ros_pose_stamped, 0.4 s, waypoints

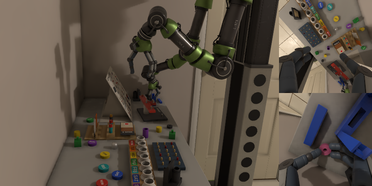R 320 -496 5, 0 0 -100, 79 61 0, 17, tips 0 -17 129, 12 16 130, -12 17 130. L 484 220 366, 0 0 -100, 77 -64 0, 76, tips 0 47 146, 12 -46 147, -12 -46 146. Base. Camera 586 1264 578, -9 -96 -28, -100 9 2
right_pose: {position: {x: 0.3196, y: -0.4963, z: 0.0052}, orientation: {x: 0.443, y: 0.896, z: -0.002, w: 0.000}}
right_gripper: {position: 0.0172}
right_thumb: {thumb_x: 0.0000, thumb_y: -0.0174, thumb_z: 0.1286}
right_index: {index_x: 0.0115, index_y: 0.0164, index_z: 0.1305}
right_middle: {middle_x: -0.0115, middle_y: 0.0173, middle_z: 0.1304}
left_pose: {position: {x: 0.4839, y: 0.2201, z: 0.3658}, orientation: {x: -0.905, y: -0.424, z: 0.001, w: 0.000}}
left_gripper: {position: 0.0755}
left_thumb: {thumb_x: 0.0000, thumb_y: 0.0467, thumb_z: 0.1458}
left_index: {index_x: 0.0115, index_y: -0.0462, index_z: 0.1467}
left_middle: {middle_x: -0.0115, middle_y: -0.0456, middle_z: 0.1465}
base: {forward: 0.0000, left: 0.0000, turn_left: 0.000}

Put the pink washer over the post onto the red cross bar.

right_pose: {position: {x: 0.3237, y: -0.4961, z: 0.0330}, orientation: {x: 0.451, y: 0.893, z: -0.002, w: -0.001}}
right_gripper: {position: 0.0022}
right_thumb: {thumb_x: 0.0000, thumb_y: -0.0134, thumb_z: 0.1276}
right_index: {index_x: 0.0115, index_y: 0.0134, index_z: 0.1294}
right_middle: {middle_x: -0.0115, middle_y: 0.0134, middle_z: 0.1294}
left_pose: {position: {x: 0.4687, y: 0.2018, z: 0.3427}, orientation: {x: -0.911, y: -0.413, z: 0.001, w: 0.001}}
left_gripper: {position: 0.0507}
left_thumb: {thumb_x: 0.0000, thumb_y: 0.0342, thumb_z: 0.1458}
left_index: {index_x: 0.0115, index_y: -0.0330, index_z: 0.1467}
left_middle: {middle_x: -0.0115, middle_y: -0.0320, middle_z: 0.1465}
base: {forward: 0.0001, left: 0.0002, turn_left: 0.000}
